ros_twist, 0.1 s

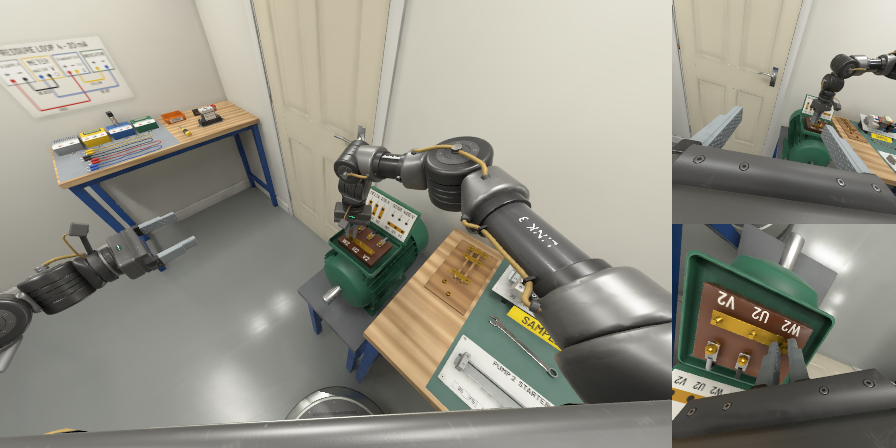R 615 -75 75, 0 0 -100, 18 98 0, 12. L 490 348 262, 71 -71 -7, -70 -71 5, 110. Camera 129 -3 658, 68 -3 -74, -4 -100 0

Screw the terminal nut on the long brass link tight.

right_twist: {linear: {x: 0.000, y: -0.001, z: 0.000}, angular: {x: 0.02, y: 0.00, z: -1.94}}
right_gripper: {position: 0.000}
left_twist: {linear: {x: 0.000, y: 0.000, z: 0.000}, angular: {x: 0.00, y: 0.00, z: 0.00}}
left_gripper: {position: 0.110}
